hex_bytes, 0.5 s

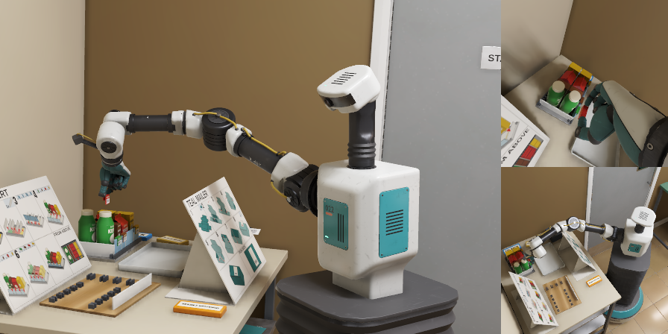R -415 404 2020, -17 99 3, 13 -1 99, 15, tips 17 26 107, 17 66 108, 6 45 63, -10 42 56, -22 41 51. Base. Camera 1470, 1 14 99, 100 -5 0

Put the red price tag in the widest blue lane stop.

7FC827809800800800FFF80080080080080080080080080080080080080080080059D5BA7AB
